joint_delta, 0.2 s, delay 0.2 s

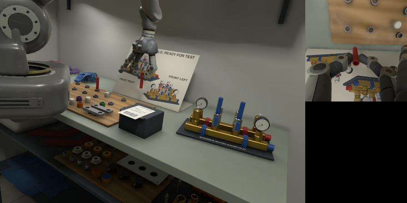R joints -16 35 33 96 -37 63 -89, 485 384 146, -2 4 -100, -61 79 5, 9, tips 0 -18 175, 30 107 171, 0 14 177, -30 97 176. Torso joints 755. Camera 172 -561 330, 36 88 -30, 93 -34 12

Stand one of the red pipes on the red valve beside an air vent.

R583506489464497536383491t500510496i500500500m500483492r500499500
